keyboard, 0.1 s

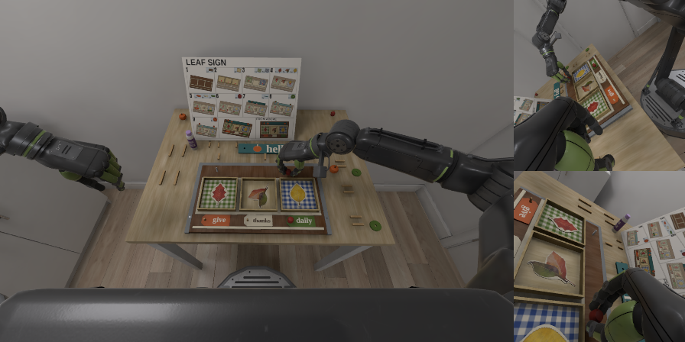R 103 531 357, 0 100 0, -90 0 44, 12, tips 15 31 125, 23 57 125, 6 58 125, -10 42 56, -22 42 51. L -353 408 229, 0 100 0, -100 0 1, 18, tips 15 -23 124, 15 -70 125, 6 -43 74, -10 -40 66, -21 -39 60. Base. Head 0 56. Camera 1406, 0 83 56, 100 0 0

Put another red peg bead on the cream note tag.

R> a16 s17 q3 x12 L> x1
